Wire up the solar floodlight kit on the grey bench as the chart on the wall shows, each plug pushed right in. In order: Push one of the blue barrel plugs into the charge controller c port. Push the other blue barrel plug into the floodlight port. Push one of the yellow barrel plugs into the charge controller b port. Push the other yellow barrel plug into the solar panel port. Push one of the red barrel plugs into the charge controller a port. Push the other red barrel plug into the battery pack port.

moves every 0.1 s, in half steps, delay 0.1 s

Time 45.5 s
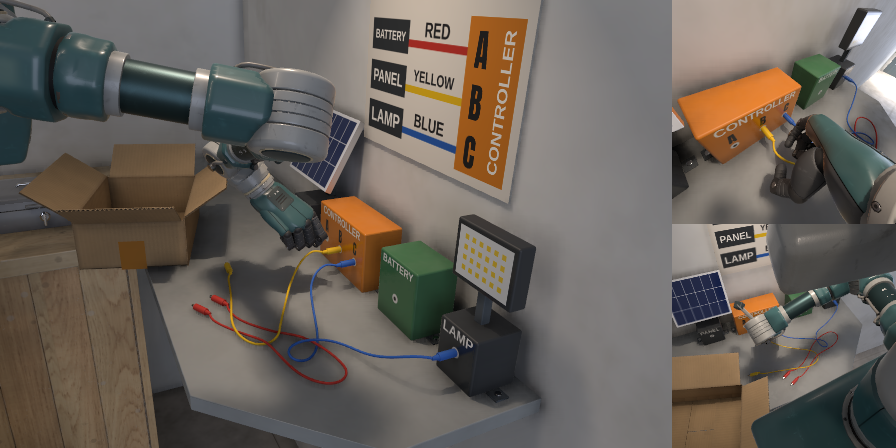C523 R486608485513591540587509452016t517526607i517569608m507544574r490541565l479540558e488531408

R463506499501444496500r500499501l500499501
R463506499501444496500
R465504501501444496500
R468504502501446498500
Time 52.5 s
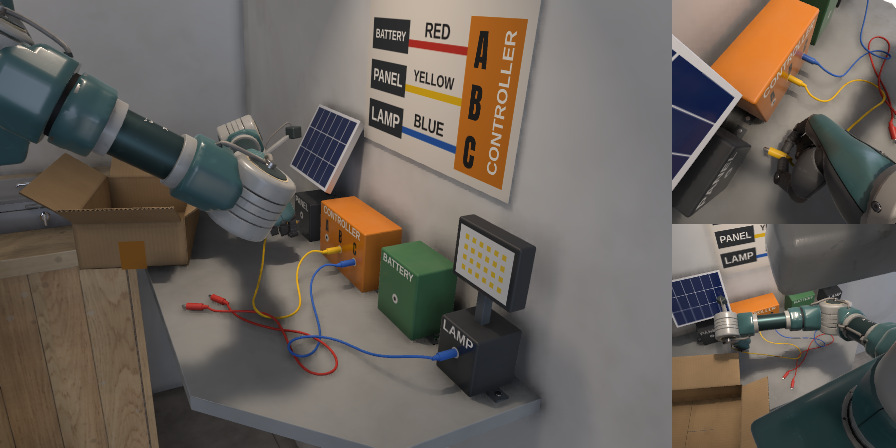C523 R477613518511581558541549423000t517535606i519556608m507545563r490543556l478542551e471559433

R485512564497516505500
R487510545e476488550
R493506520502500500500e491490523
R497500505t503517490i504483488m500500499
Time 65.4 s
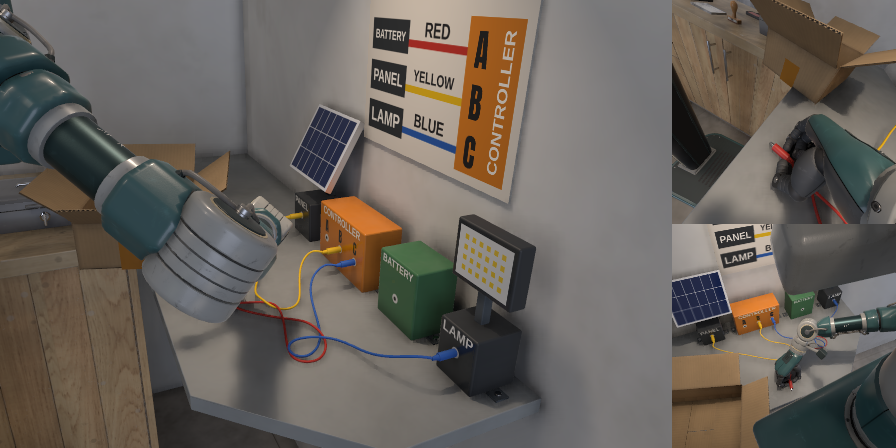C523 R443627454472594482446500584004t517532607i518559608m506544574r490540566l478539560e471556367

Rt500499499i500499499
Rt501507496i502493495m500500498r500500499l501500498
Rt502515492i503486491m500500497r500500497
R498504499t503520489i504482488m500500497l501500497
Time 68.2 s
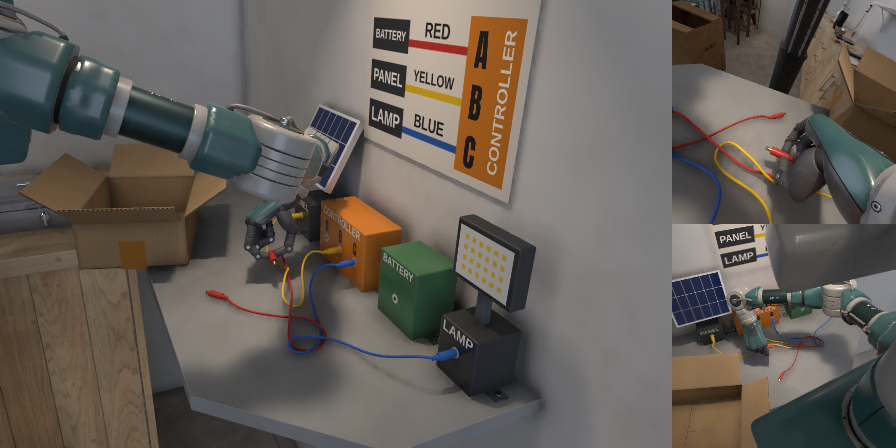C523 R476615480514596476407504463000t517536605i519556608m506545562r490542556l478542551e479546428

R517496525503440497500
R507496519504440499500
R500496516504440499500e495474530
R496496516504440501500e498466525
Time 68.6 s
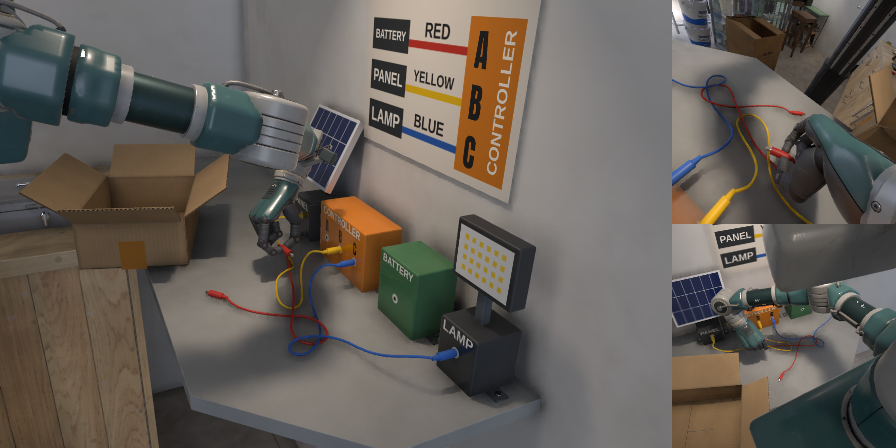C523 R479614485523597488433506426000t517536605i519556608m506545562r490542556l478542551e478541436

R495496514502440501500e497472521
R493496514502440501500
R496496516504442501500
R498496515504442501500
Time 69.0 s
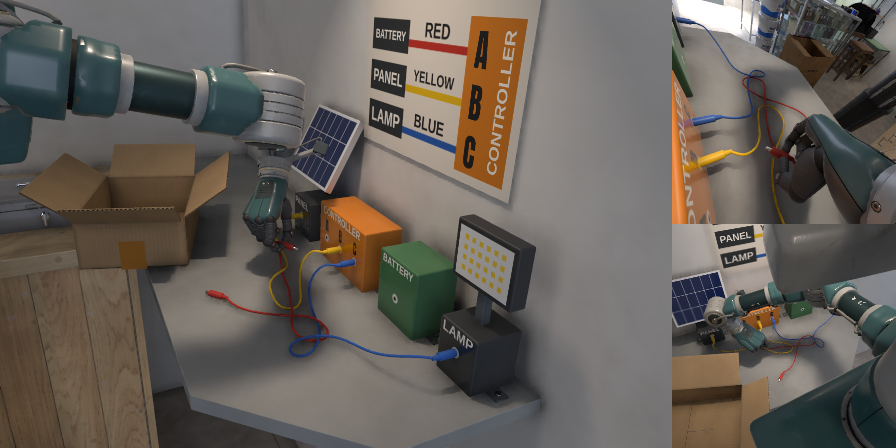C523 R478613488524597501471508405000t517536605i519556608m506545562r490542556l478542551e477535439

R497496513504440499500
R497496513504440499500
R500498515502442501500
R506502517502450501500
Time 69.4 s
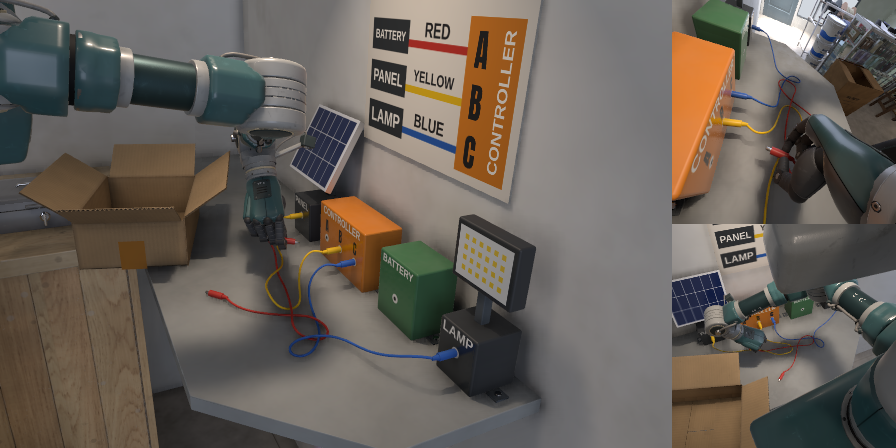C523 R479613492519597513515511402000t517536605i519556608m506545562r490542556l478542551e479531439

R513508519502458501500
R521512519502472500500e500508498
R527516516e496516501
R517512508500498500500e496514501
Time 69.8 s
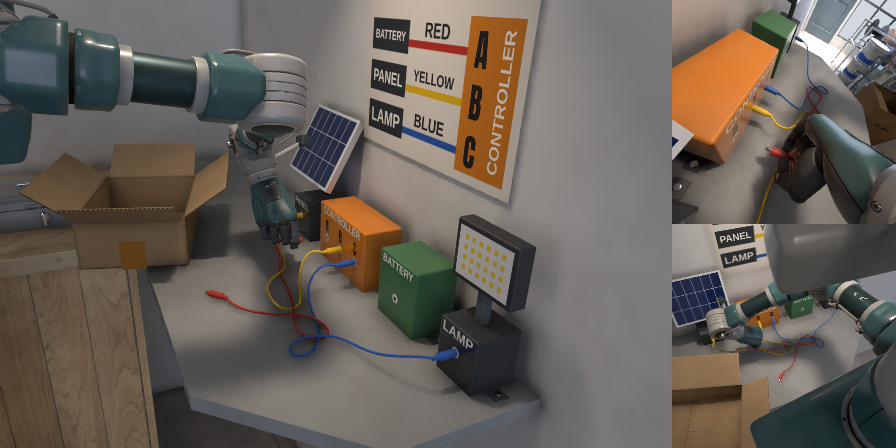C523 R483615496515597518536512407000t517536605i519556608m506545562r490542556l478542551e479532439

Re498506500
hold
hold
hold
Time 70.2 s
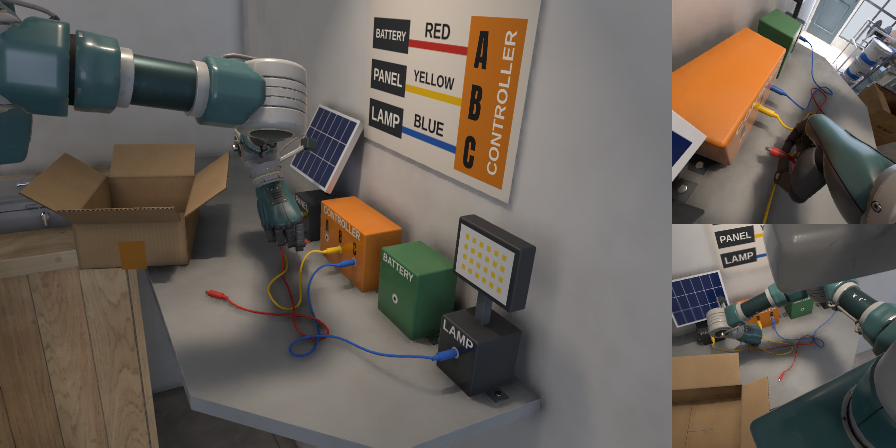C523 R484616496515597518536512407000t517536605i519556608m506545562r490542556l478542551e478532439

hold
R513500509506496490500
R526500514510494481500
R529500515508494482500
R522500513506496484500
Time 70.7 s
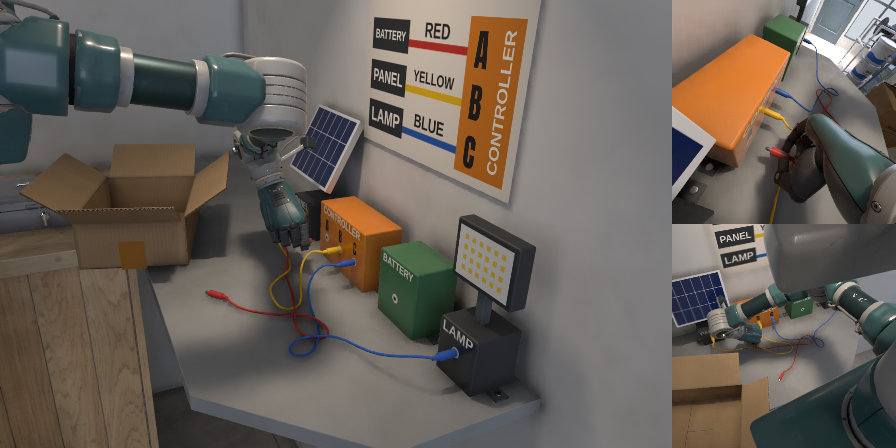C523 R488616498522595523540513409000t517536605i519556608m506545562r490542556l478542551e478532439

R512498507
R503498503
hold
hold
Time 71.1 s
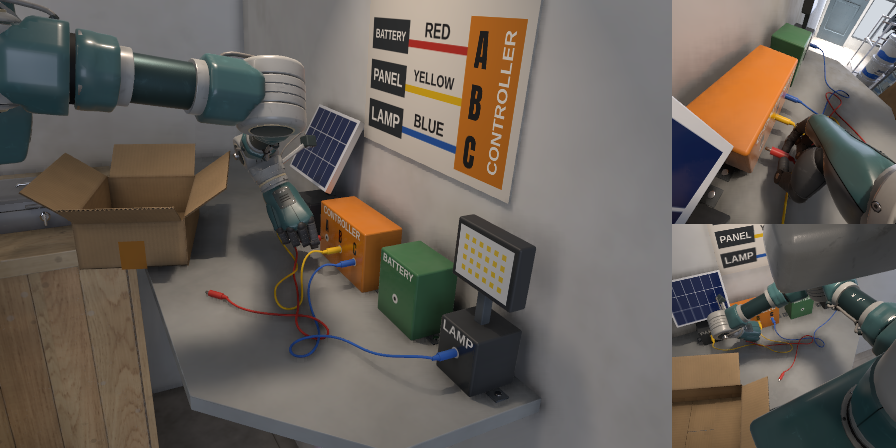C523 R491616500527593525542512410000t517536605i519556608m506545562r490542556l478542551e478532440

hold
hold
hold
R496500499
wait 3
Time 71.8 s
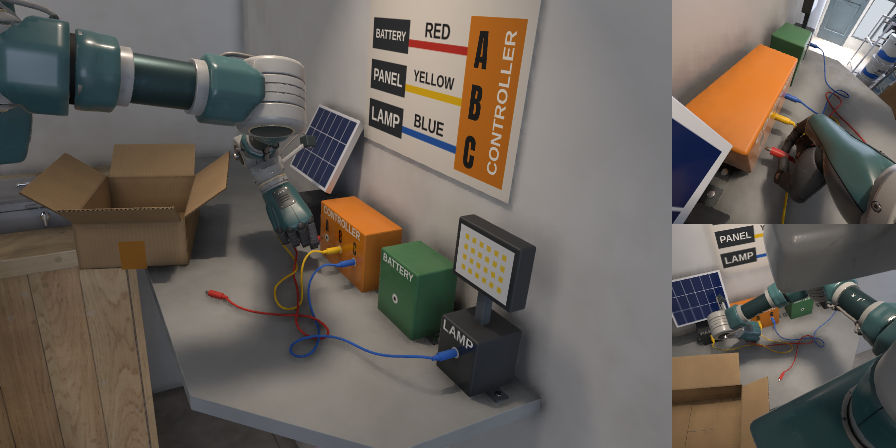C523 R491616499527593525542512410000t517536605i519556608m506545562r490542556l478542551e478532440

hold
R498500500
R500500502
R502500501
R503500503
R503500503
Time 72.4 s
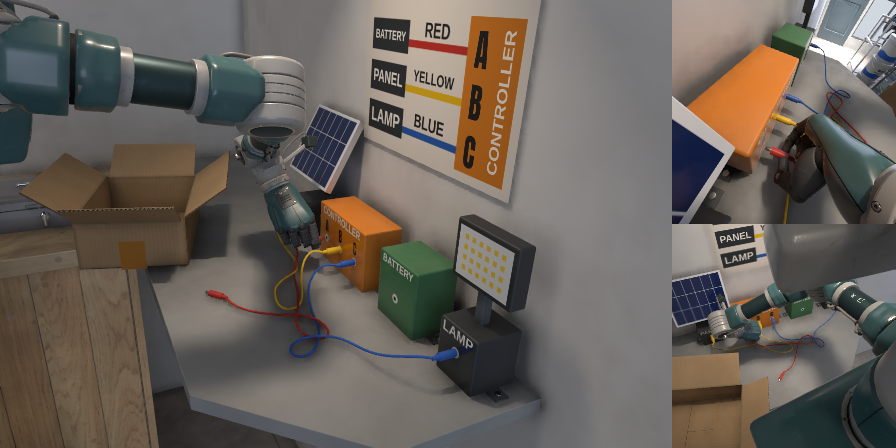C523 R492617500527593525541512410000t517536605i519556608m506545562r490542556l478542551e478532440

R503498503
R503498503
R503498503
R503498503
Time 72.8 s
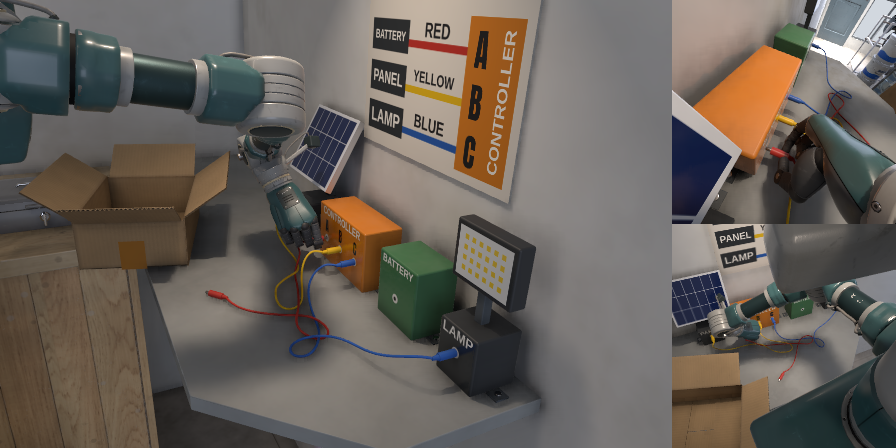C523 R493617500527593525542512410000t517536605i519556608m506545562r490542556l478542551e478532440

hold
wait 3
R503498503t505518490r500501499
hold
R503498503
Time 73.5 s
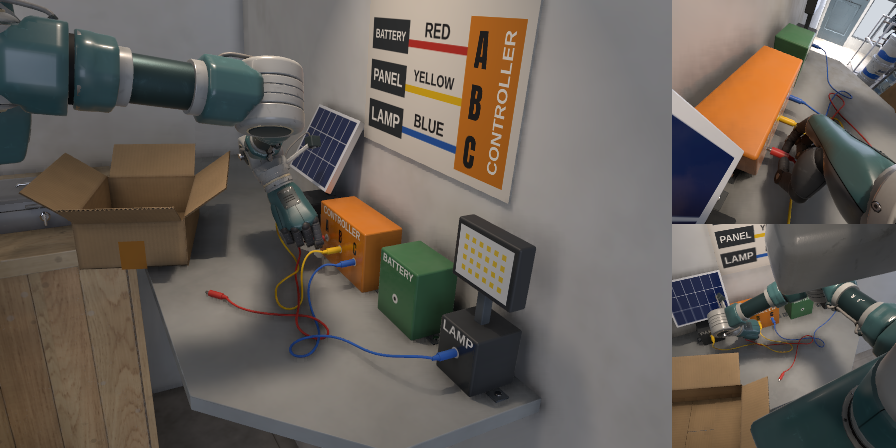C523 R493616500527593525541512410000t517536605i519556608m506545562r490543556l478542551e478532440

R505498503
R507498502
R507498504
R509498504
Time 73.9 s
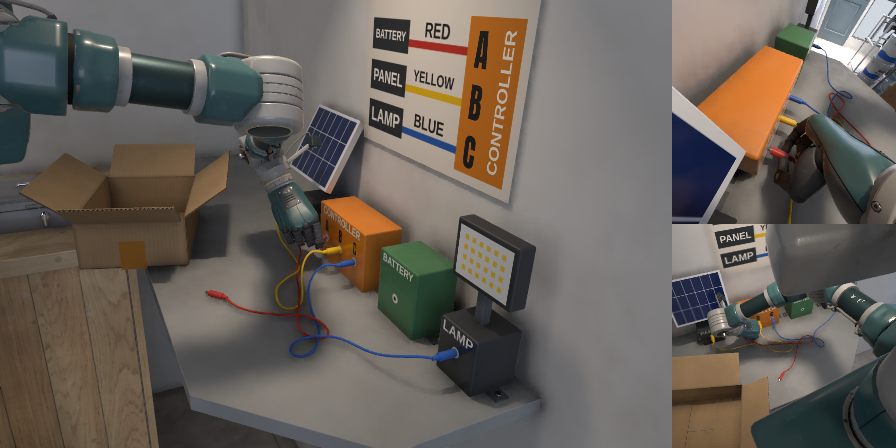C523 R494616501527593525542512410000t517536605i519556607m506545562r490543556l478542551e478532440

R512498505
R514498505
R514498507
R517498508
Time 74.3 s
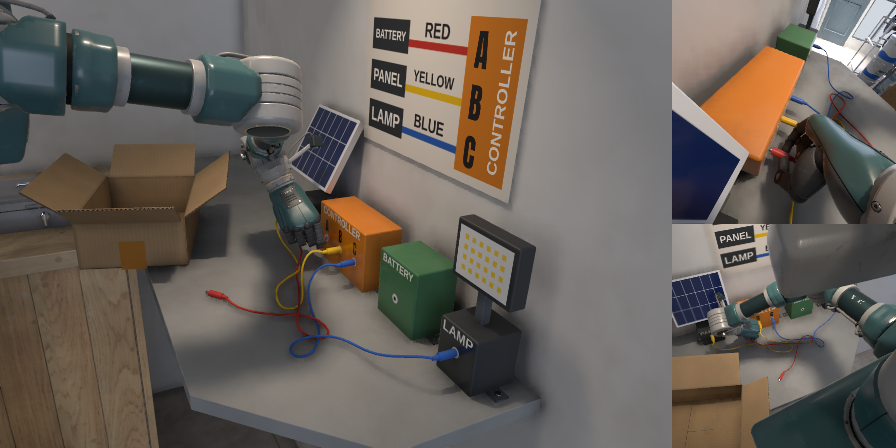C523 R494617501527593525542512410000t517536605i519556607m506545562r490543556l478542551e477532441

R517498508
R512498507
hold
hold
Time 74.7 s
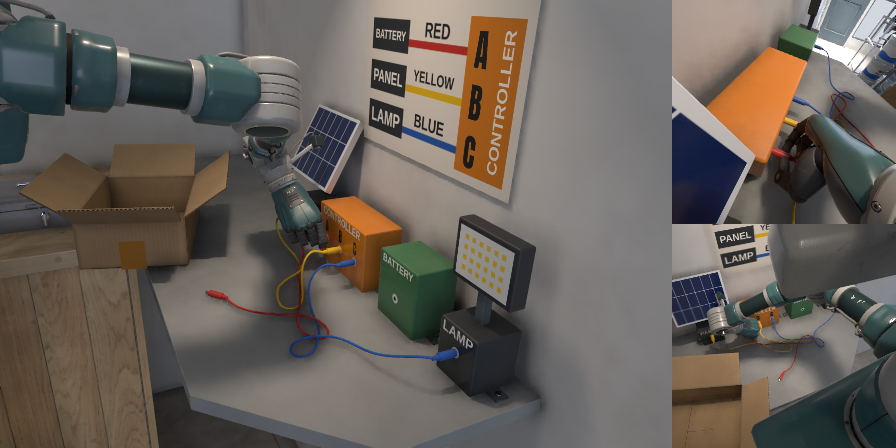C523 R495617501527593525542512410000t516536605i519556607m506545562r490543556l478542551e477532441

R509498504t503509495i502490494
R507498502t501500500i500499500
R505498503t500499500i500501500
R502498501t500498500i500501500
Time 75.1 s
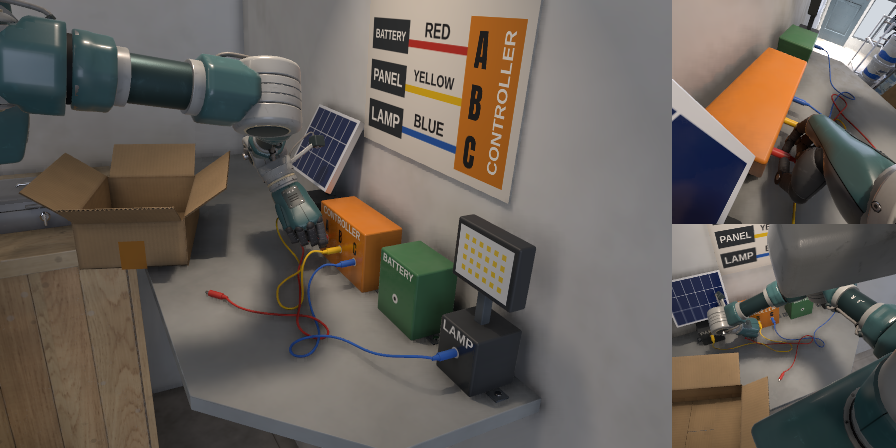C523 R496616502527593525542512410001t516535605i518558608m506545562r490543555l478542551e477532441

Rt500498500i500501500
R495492497500498500500t500497500i500502499
R487472491500496500500t500494501i499507499m500499504r500499504l500499503
R479454483502492500500t501495501i499506500m500498507
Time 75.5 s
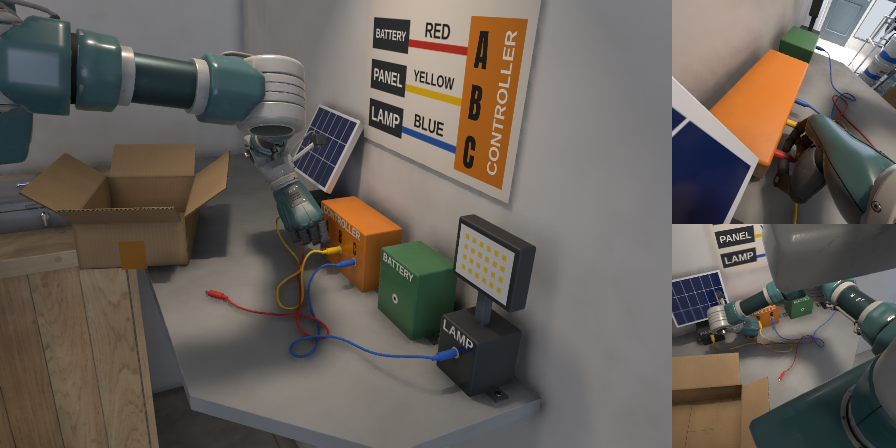C523 R495614501527593526543512410007t516531605i518561607m506545563r490543556l478542551e479530439

R472456472504476501500t501498501m500499508r500498507l501498506
R467472461507456504500m500500506r500499503l500499503
R466488457509446504500m500500505r500500502l500500503
R467496461511446503500m500500502r500500502l500500502
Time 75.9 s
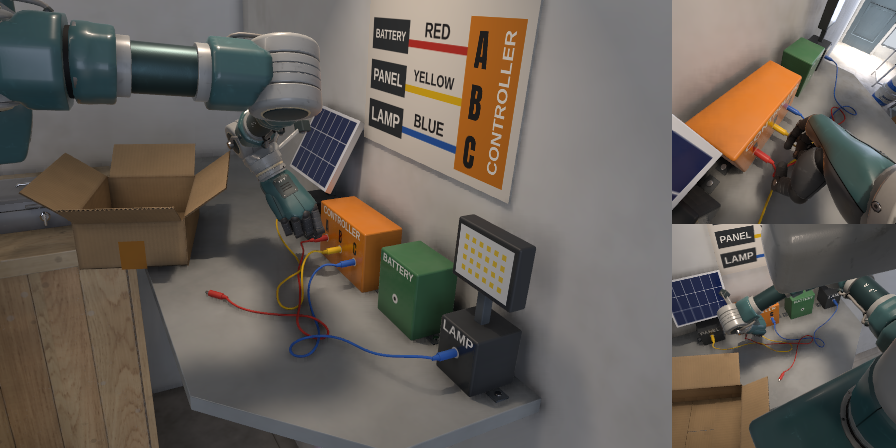C523 R489608494516592537565518426010t517529606i517565608m506543572r490541562l478540556e485523426

R468502465510446506500m500500502
R468504465510444506500r500500502
R468504465511444503500r500500502l501500501
R468502463511444503500
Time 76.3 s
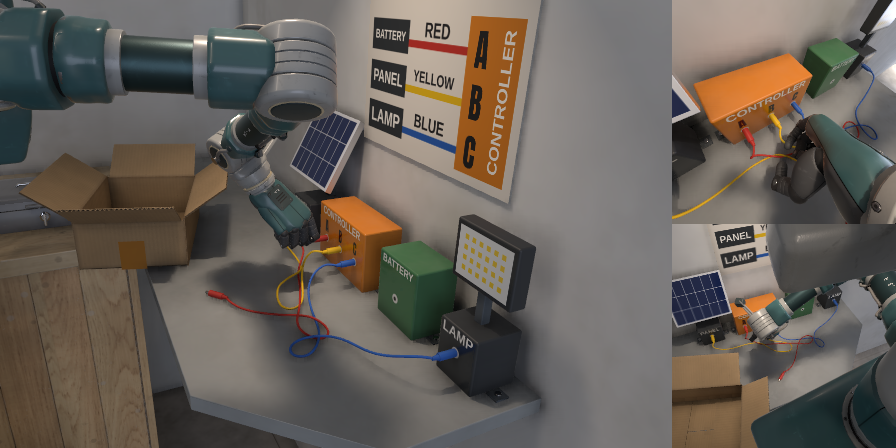C523 R481608486495588546588526461010t517529606i517565608m506543574r490541564l478540558e489519409

R470502464509446504500e504484418
R470504464509446504500r500499501l500499501
R469504467511444501500e490522397
R469506467510444499500e481550387
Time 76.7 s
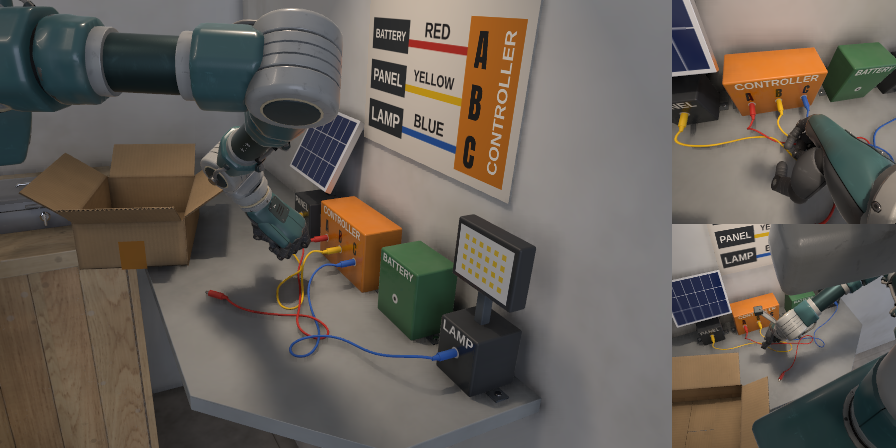C523 R474609479473584546596529502010t517529606i517565608m506543574r490540566l479539559e488519390

R471506466509446494500e475548397
R471506468510446489500e471540412
R470508471511446487500e469534419
R472508472511448485500e467530430
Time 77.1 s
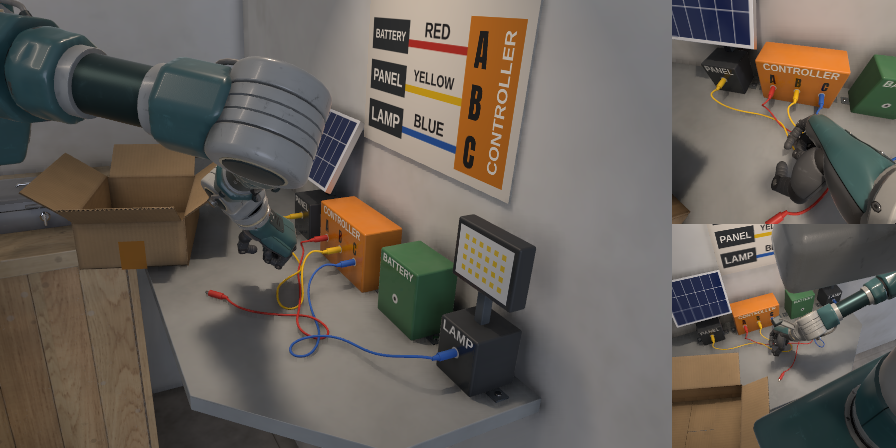C523 R467610471461584538588522542010t517529606i517565608m506543574r490540566l478539560e483528370

R472508470511448485500e469522442
R470510471511446485500e474510447
R470508471511446485500e480500464
R471508475509448485500e490490476
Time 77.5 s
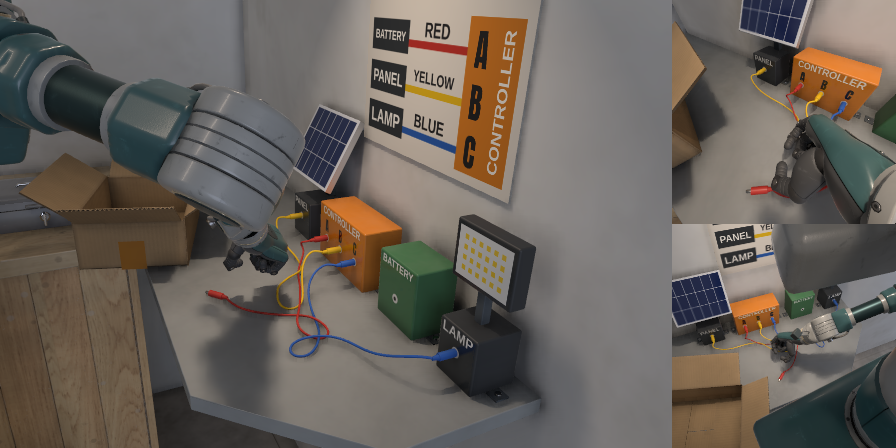C523 R461612464457585529566509574010t517529606i517565608m506543574r490540566l478539560e477531360

R472516478509456487500e498488492
R473524484508464490500e503494503
R475530492504476493500e501510504
R481532499501488498500e500520506
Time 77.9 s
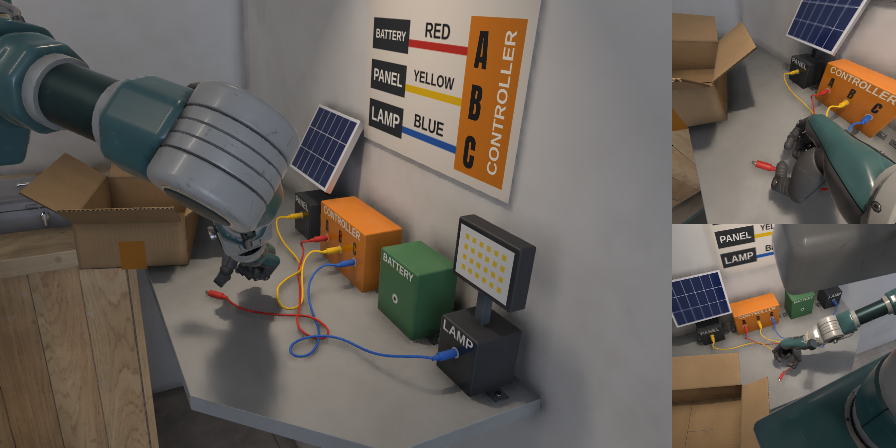C523 R456617460456587522544500590010t517529606i517565608m506543574r490540566l478539560e477531359

R488522503
hold
R496500501
hold
